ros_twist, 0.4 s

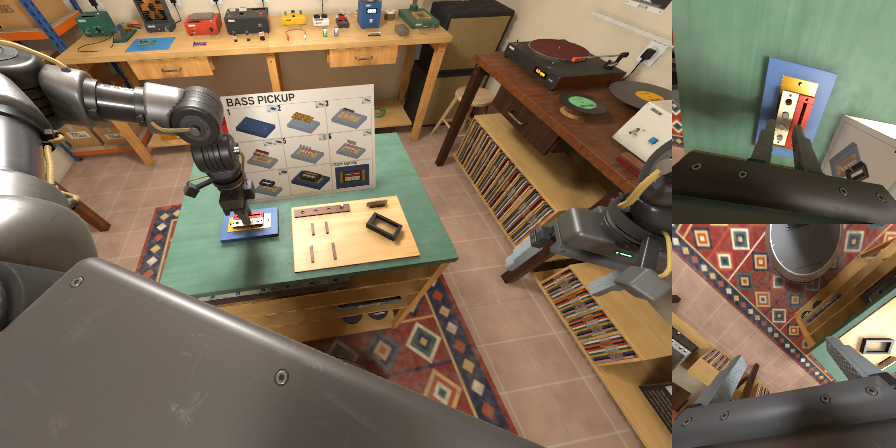R 390 -237 237, 0 0 -100, 0 100 0, 110. L 416 400 65, 0 0 -100, 87 49 0, 24. Base. Head 21 54. Camera 118 27 594, 55 21 -81, 35 -94 0

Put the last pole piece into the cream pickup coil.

right_twist: {linear: {x: 0.000, y: 0.000, z: 0.000}, angular: {x: 0.00, y: 0.00, z: 0.00}}
right_gripper: {position: 0.110}
left_twist: {linear: {x: 0.115, y: -0.161, z: 0.022}, angular: {x: 0.00, y: 0.00, z: 0.00}}
left_gripper: {position: 0.024}
cmd_vel: {linear: {x: 0.000, y: 0.000}, angular: {z: 0.000}}
head: {pan: 0.00, tilt: 0.00}
